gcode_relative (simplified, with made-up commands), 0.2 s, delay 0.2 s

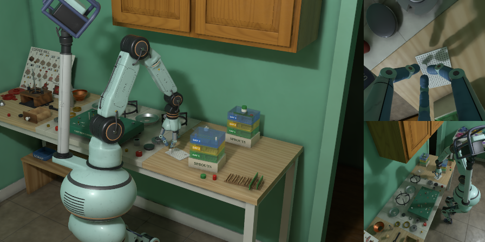R 315 -103 52, -4 5 -100, 41 -91 -6, 15, tips 0 -19 145, 12 7 144, -12 7 144. Base. Camera -1435 -1264 1116, 77 48 -41, 53 -85 0

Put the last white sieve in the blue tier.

G91 G1 X-0.4 Y0.1 Z-8.1 A0.0 B0.0 C0.0 S24.3
M100 (thumb) 0.0 2.4 -0.2
M100 (index) -2.3 -1.2 -0.1
M100 (middle) 2.3 -1.8 -0.1
